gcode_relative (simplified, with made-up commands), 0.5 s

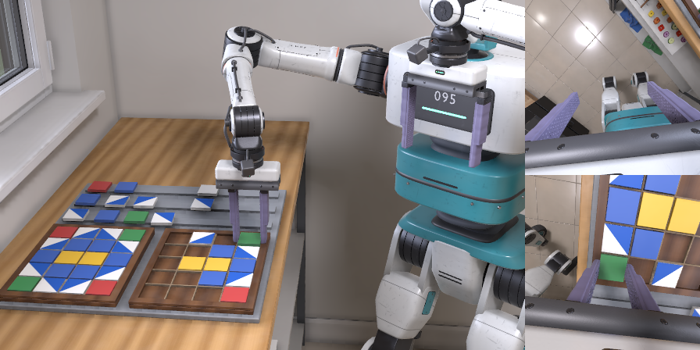R 445 -268 40, 0 0 -100, 59 -81 0, 47. L 295 79 283, 0 0 -100, 0 -100 0, 128. Base. Camera 1394 681 787, -66 -63 -41, -68 73 -2

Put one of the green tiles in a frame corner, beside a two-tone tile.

T1 G91 G1 X0.0 Y0.0 Z0.0 A-0.1 B0.2 C0.2 S62.1
